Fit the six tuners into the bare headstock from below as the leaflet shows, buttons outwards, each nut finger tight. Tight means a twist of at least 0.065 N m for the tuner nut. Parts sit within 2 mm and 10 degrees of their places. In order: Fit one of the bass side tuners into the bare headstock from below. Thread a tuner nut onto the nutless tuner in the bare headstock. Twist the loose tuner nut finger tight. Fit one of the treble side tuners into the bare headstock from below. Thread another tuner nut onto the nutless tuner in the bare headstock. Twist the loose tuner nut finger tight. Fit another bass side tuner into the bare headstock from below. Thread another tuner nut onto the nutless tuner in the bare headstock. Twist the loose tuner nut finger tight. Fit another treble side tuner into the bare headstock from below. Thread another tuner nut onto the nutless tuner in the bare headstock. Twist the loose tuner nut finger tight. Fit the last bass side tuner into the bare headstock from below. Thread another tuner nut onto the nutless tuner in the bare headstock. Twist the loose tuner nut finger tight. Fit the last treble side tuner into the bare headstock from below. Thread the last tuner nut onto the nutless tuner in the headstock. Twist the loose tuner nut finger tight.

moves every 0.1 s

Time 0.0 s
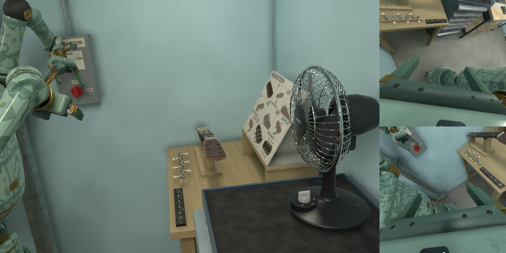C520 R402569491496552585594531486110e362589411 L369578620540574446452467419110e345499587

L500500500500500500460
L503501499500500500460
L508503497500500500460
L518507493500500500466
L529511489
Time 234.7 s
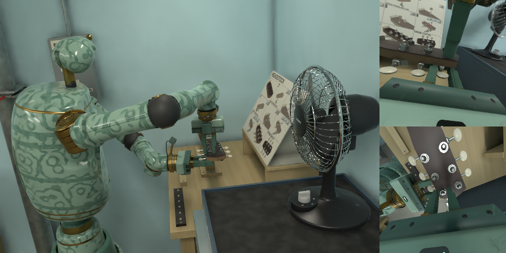C520 R506634547500600500600500496021e474573482 L508645548600500494494500400024e425644618

R499499500500440500500
R499499500500440500500
R499499500500439500500
R499499500501439501500
R499499500501440501500
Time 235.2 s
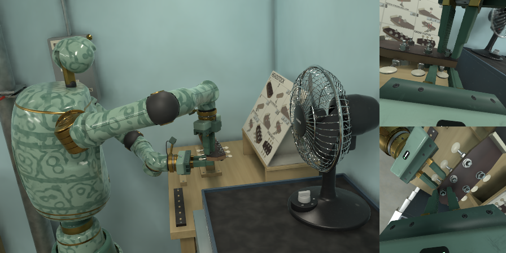C520 R506634547500600500550500586021e473571483 L508645548600500494494500400024e425644618

R500499500500439500500
R499499500500443500500
R499499500500464500500
R499499500500486500479
hold
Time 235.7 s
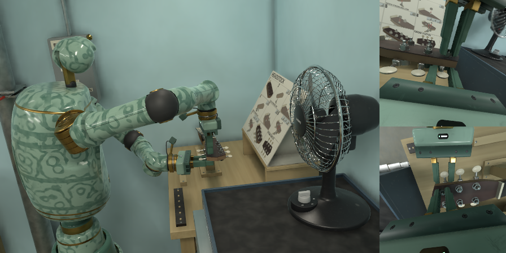C520 R506634547500600500487500599012e473569483 L508645548600500494494500400024e425644618

R499500500500500500500
hold
R499500500500504500500
R499500500500524500500
R499500500500546500500e500499501
R499500500500558500500
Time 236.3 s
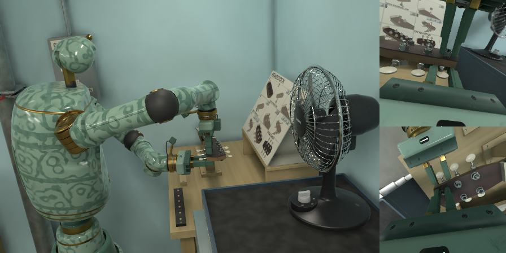C520 R506634547500600500530500595012e473569483 L508645548600500494494500400024e425645618

R499500500499561500500
R499500500499561499500
R499500500500560499500
R499500500500560499500
R499500500500561500500
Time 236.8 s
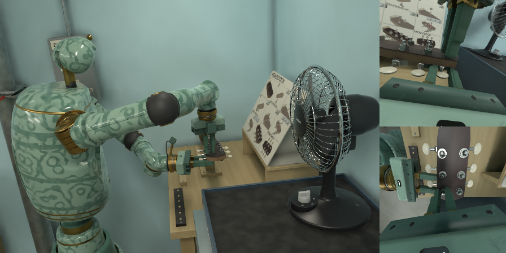C520 R506634547500600500596500528012e473571483 L508645548600500494494500400024e425645618

R499500500500561500500
R499500500499561499500
R499500500499560499500
R499500500499561499500
R499500500500561499500
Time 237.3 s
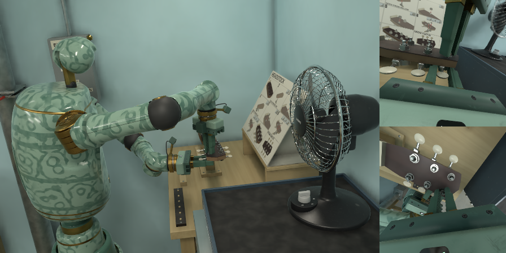C520 R506634547500600500560500420012e474574482 L508645548600500494494500400024e425645618

R499500500500561499500
R499500500500560500500
R499500501499561500500
R499500501499561500500
R499500501500560500500
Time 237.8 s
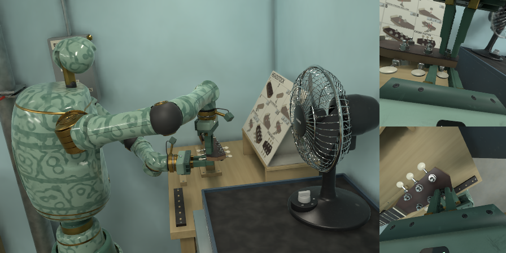C520 R506634547500600500457500410012e475578482 L508645548600500494494500400024e425645618

R499500500500561499500
R499500500499561499500
R499500500499561500500e501503501
R499500500500560500500
R499500500500561500500
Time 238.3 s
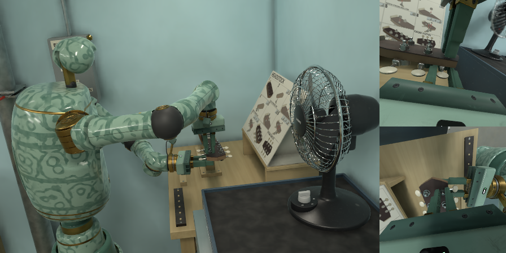C520 R506634547500600500400500496012e475581481 L508645548600500494494500400024e425645618

R499500500500557500500
R499500500500537500500
hold
hold
hold
R500500500500500500510
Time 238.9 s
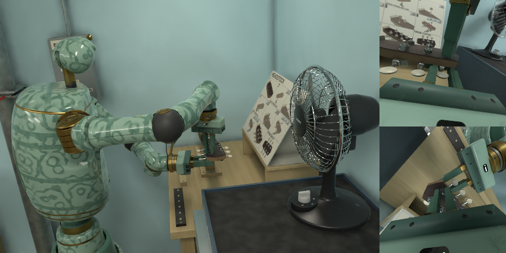C520 R506635547500600500408500538012e476583481 L508645548600500494494500400024e425645618

R500500500500500500509
hold
hold
R499499500500487500500
R499499500500464500500
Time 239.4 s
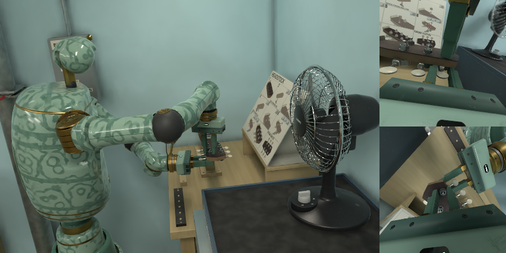C520 R506635547499600500405499533021e476583481 L508645548600500494494500400024e425645618

R499499500500446500500
R499498501500440500500
R499499500501439500500
R499499500501439500500
R499499499500439500500
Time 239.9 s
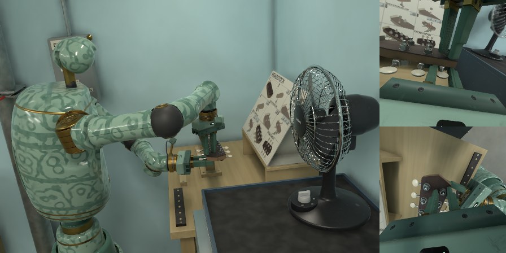C520 R506635547500600500417500444021e475579481 L508645548600500494494500400024e425645618

R499499500500439500500
R499499500500440500500
R499499500501440500500
R499499500501439501500
R499499500500439500500
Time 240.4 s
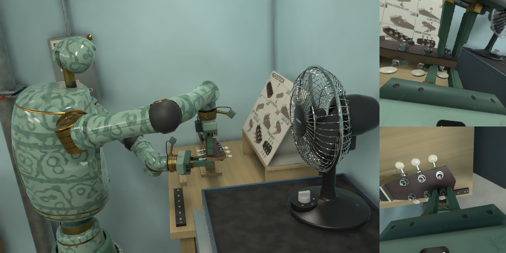C520 R506635547500600500521500402021e474576482 L508645548600500494494500400024e425645618

R499499500500439500500
R499499500500440500500
R499500500500440501500
R499499500501439501500
R500499500501439500500
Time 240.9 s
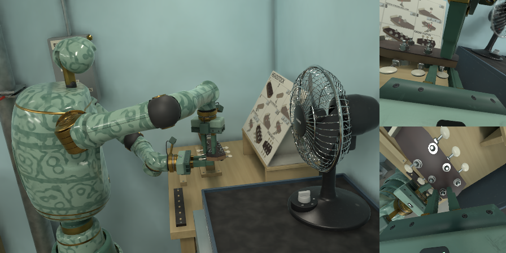C520 R506635547500600500597500474021e474573482 L508645548600500494494500400024e425645618

R499499500501439500500
R499499500500439500500
R499499500500440500500
R499499500500440501500
R499500500500440501500
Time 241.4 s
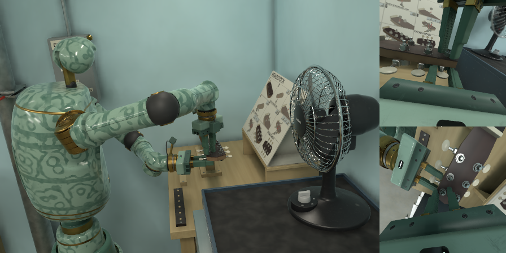C520 R506635547500600500568500574021e473571483 L508645548600500494494500400024e425645618

R500499500501440500500 L499499500
R499499500501439500500
R499499499500452500500
R499500500499475500500
R499499500500493500479
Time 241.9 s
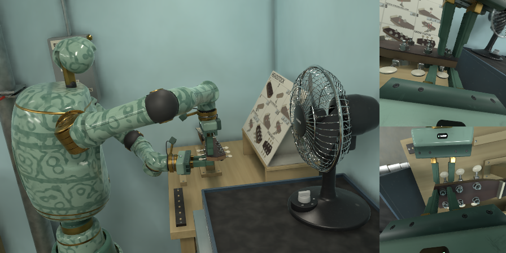C520 R506635547500600500489500599021e473569483 L508645548600500494494500400024e425645618

hold
hold
hold
R500499500500513500500
R500499500499535500500e500499501
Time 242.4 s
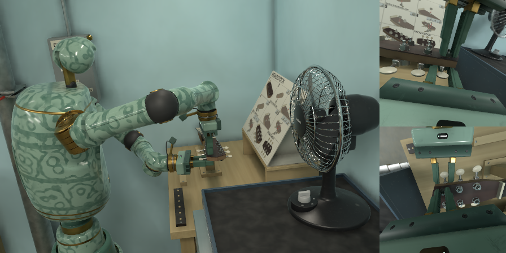C520 R506635547500600500488500599012e473570483 L508645548600500494494500400024e425645618

R500499500499551500500
R499499500500556499500
R499499500500557499500
R499499500500557500500
R499499500499557500500
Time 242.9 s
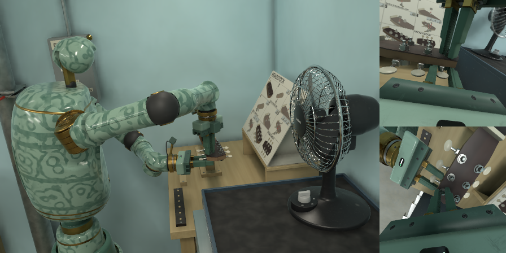C520 R506635547500600500579500562012e473571483 L508645548600500494494500400024e425645618

R499499500499558499500
R499499500499558499500
R499499500500557499500
R499499500500557500500e501502499
R499499500500558500500
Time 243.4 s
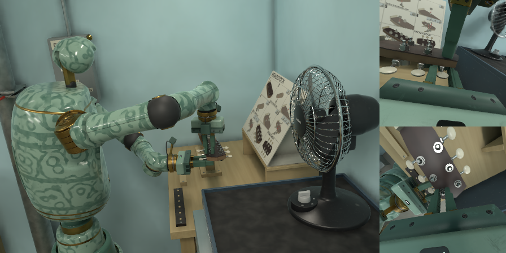C520 R506635547500600500593500464012e474573482 L508645548600500494494500400024e425645618

R499499500499558499500
R499499500499557499500
R499499500499557500500
R500499500500557500500
R500499500500557500500
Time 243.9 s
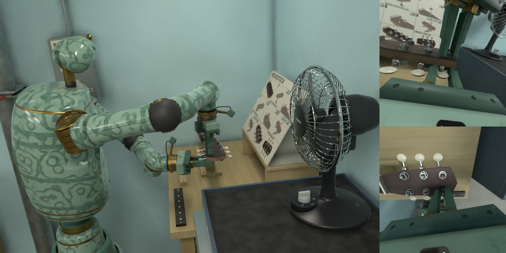C520 R506635547500600500517500402012e474576482 L508645548600500494494500400024e425644618

R499499500499558499500
R499499500499558499500
R499499500499558500500
R499499500500557500500
R499499500500557500500
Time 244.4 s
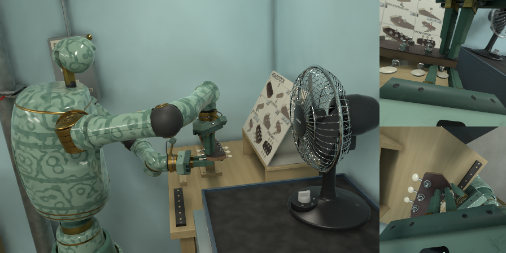C520 R506635547500600500424500435012e475580481 L508645548600500494494500400024e425644618

R499499500500557500500e501505500
R500499501499557500500
R500499501499545500500
R499499500500523500500
R499499500
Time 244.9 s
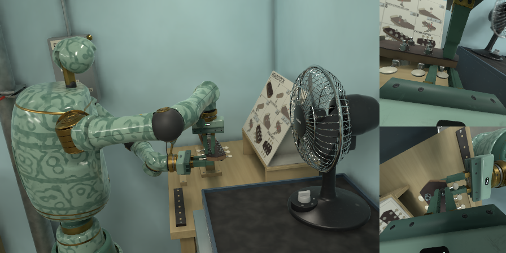C520 R506635547500600500401500511012e475583481 L509645548600500494494500400024e425645618

hold
hold
R499499500500500500510
R499499500500500500509
hold
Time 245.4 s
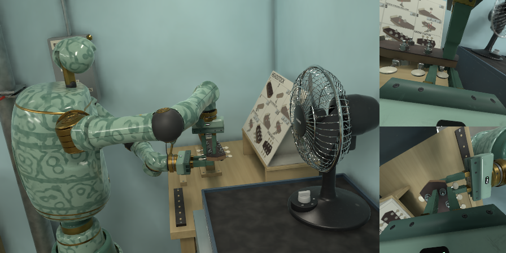C520 R506635547500600500401500512022e475583481 L508645548600500494494500400024e425645618

hold
R500499500500487500500
R500499500500465500500
R499500500500448500500
R499500500500442500500
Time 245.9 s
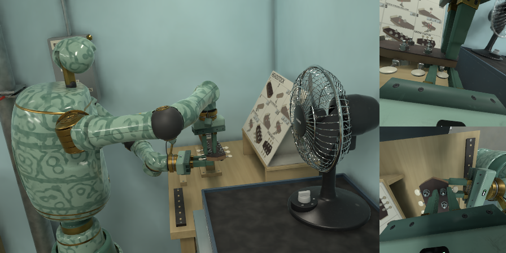C520 R506635547500600500405500470021e475581481 L508645548600500494494500400024e425645618

R499499500500442500500
R500499500501442500500
R499500500500442500500
R499499500500442500500
R499499500500442500500
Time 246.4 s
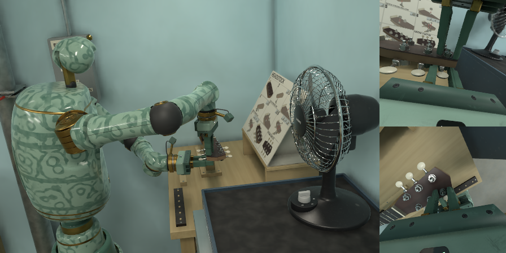C520 R506635547500600500479500402021e475577482 L508645548600500494494500400024e425645618

R500499500501442501500
R499500500500442501500
R499499500500442500500
R499499501501442500500
R500499500501442500500
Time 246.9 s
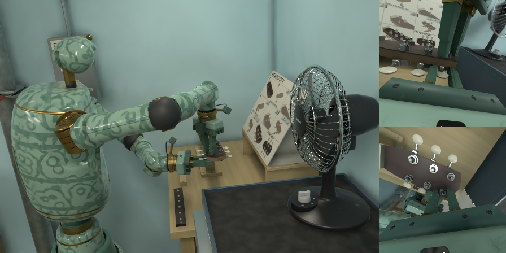C520 R506635547500600500574500433021e474575482 L508645548600500494494500400024e425645618

R500499500500442500500
R499499500500442500500
R499500500500442501500
R499499500500442501500
R500499500500442500500
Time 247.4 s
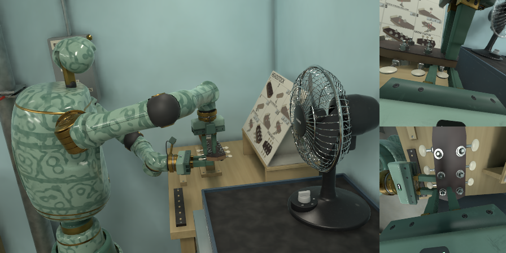C520 R506635547500600500595500530021e474572483 L508645548600500494494500400024e425645618

R499499500501442500500
R499500500500454501500
R500500500500476501500
R500499500500493500479
hold
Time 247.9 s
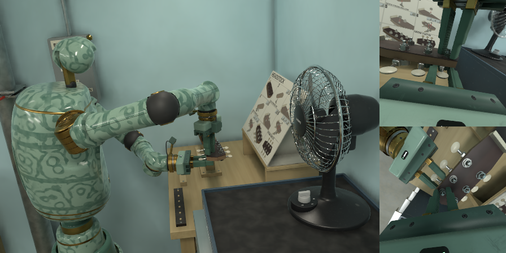C520 R506635547500600500559500581012e473571483 L508645548600500494494500400024e425645618

hold
hold
R499499500500514500500e499496501
R499499500500537500500
R499499500500554499500
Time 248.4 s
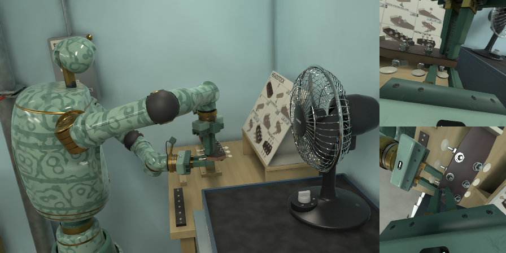C520 R506635547500600500583500556012e473570483 L508645548600500494494500400024e425645618

R499499500499560499500
R499499500499561500500
R500499500500561500500
R500499500500561499500
R500499500499561499500
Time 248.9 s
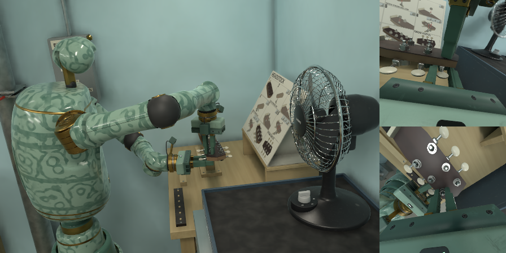C520 R506635547500600500588500452012e474573482 L508645548600500494494500400024e425645618

R499499500499561499500
R499499500499560499500
R499499500499561499500
R500499500500561500500
R500499500500561500500
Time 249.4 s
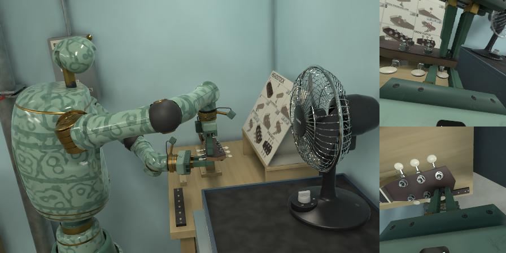C520 R506635547499600500498500400012e474576482 L509645548600500494494500400024e425645618

R500499500499561499500
R499499500499561499500
R499499500499561499500
R499499500500561500500
R499499500500561500500
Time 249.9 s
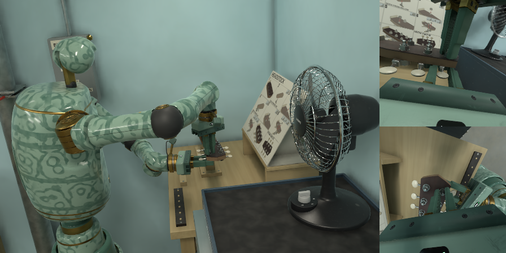C520 R506635547500600500410500456012e475580481 L509645548600500494494500400024e425645618

R499499500500555500500e501503501
R499499500500545500500
R499499500500530500500
R499499500500515500500
hold
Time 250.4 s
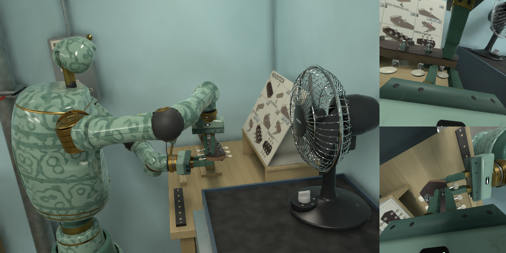C520 R506635547500600500401500512012e475582481 L509645548600500494494500400024e425645618

hold
R499499500500500500510 L499499500500500500510
L499499500500500500504
hold
hold
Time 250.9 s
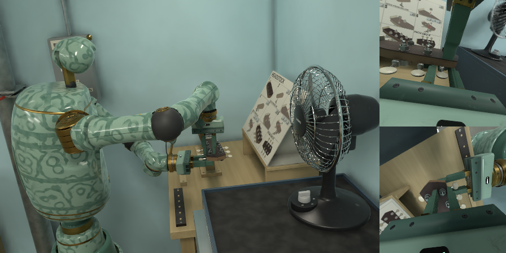C520 R506635547500600501401500512022e475582481 L508644548600500494494500400028e425645618

R500498500 L499501500
R500491500 L499508500
R499483500499498500514 L498516500500500500508
R497476498499491498500 L487521502500498500500
R495471496499482496500 L473522505500495500500
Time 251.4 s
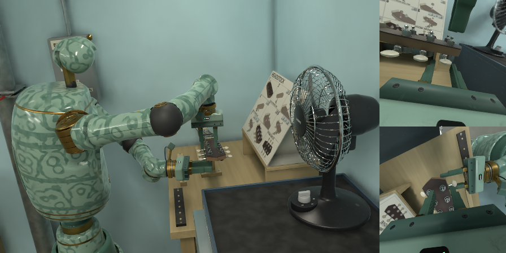C520 R506628546502600500400502503036e475579481 L505651549600500496496500400036e423647617

R493473493498471494500 L459518510500492500500
R491477493498463493500 L452513515500492499500
R491480492497458492500 L453510525500497500500
R491480492497457492500 L458509534500504500500e480515547
R491480493497458492500 L465507541500508499500e486506561
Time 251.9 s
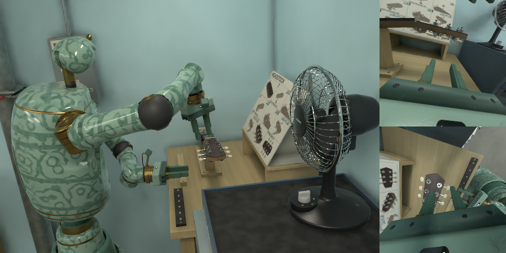C520 R502617542514599501417513445036e470571474 L484658558600501500500500400036e409659627

R491480493497458492500 L472505543500509499500e488498563
R490481492497458492500 L480503534500507500500
R490481493498459492500 L487501523500505500500
R490482493498461493500 L493500511
R492484494498465494500
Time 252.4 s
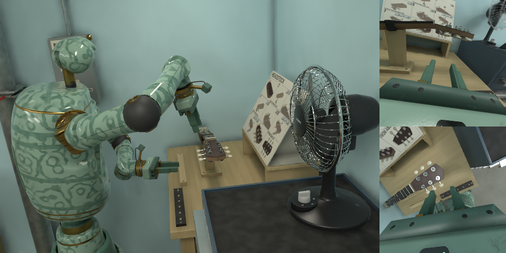C520 R497606538525596513485517403036e463568464 L474659572599500489489500401036e403657649

R494488496498475495500
R496492498499485497500
R497496499500493499500
R499499500500497500500
hold
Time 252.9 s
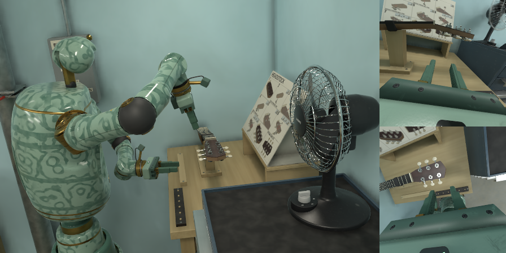C520 R495604537526595518506516402036e460568461 L474659572599500489489500401036e403657648

hold
R499499500
hold
hold
hold
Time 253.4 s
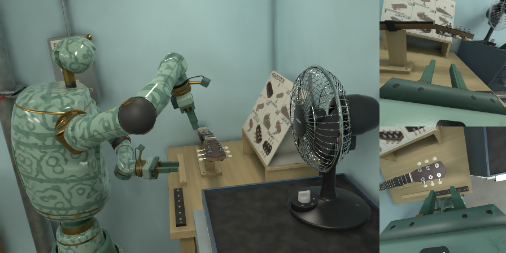C520 R495604537526595517506516402036e460568461 L474659572599500489489500401036e403657648

hold
hold
hold
hold
hold
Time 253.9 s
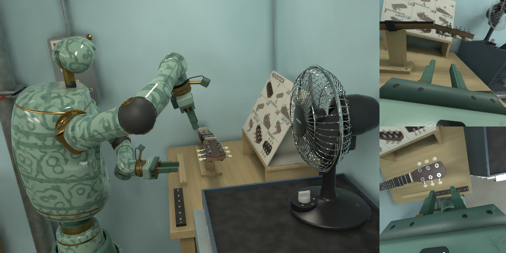C520 R495604537526595517506516402036e460568461 L474659572599500489489500401036e403657648

done
